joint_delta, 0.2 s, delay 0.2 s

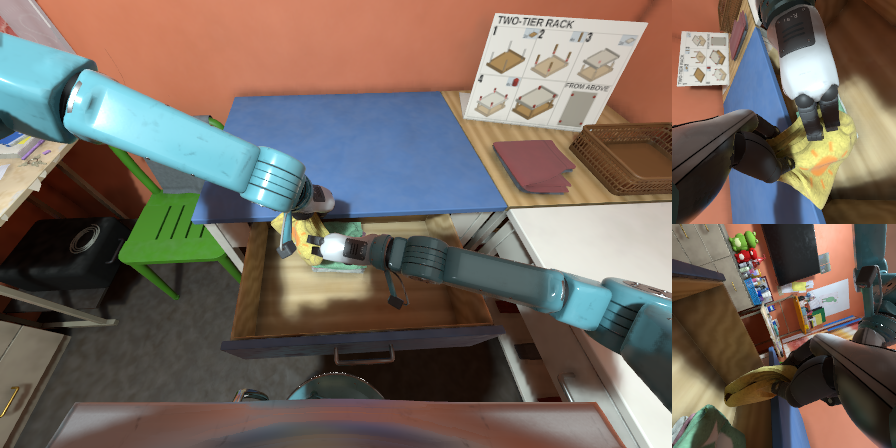R joints 49 39 -76 116 26 -18 -8, 432 30 816, 50 42 -75, -3 88 47, 1, tips 16 41 123, 21 57 125, 4 58 124. L joints 116 20 -123 117 53 -57 44, 483 70 863, 27 42 -87, -52 82 24, 0, tips 14 -43 122, 23 -57 125, 3 -56 125. Torso joints 244. Base. Head 0 55. Camera 166 0 1287, 57 0 -82, 0 -100 0

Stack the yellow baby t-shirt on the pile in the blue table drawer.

R496484481443500544487499t503529485i498479490m500490496 L466486479470459511513500t506473486i497523489m501511495 T503 B500500500
